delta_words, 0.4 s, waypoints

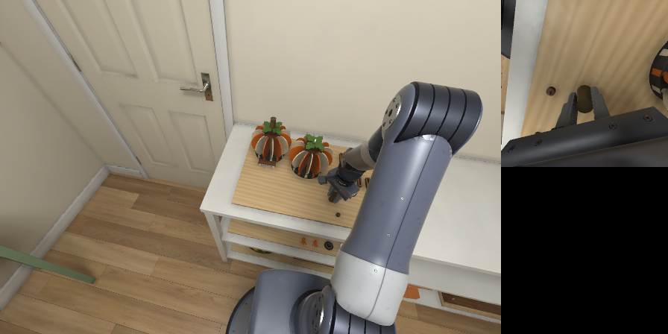R 324 724 417, 0 100 1, -44 -1 90, 25. Base. Camera 1588, 0 79 61, 100 0 0

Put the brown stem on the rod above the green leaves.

R left 2 up 62 away 7 ccw 12 close 6 B500500500
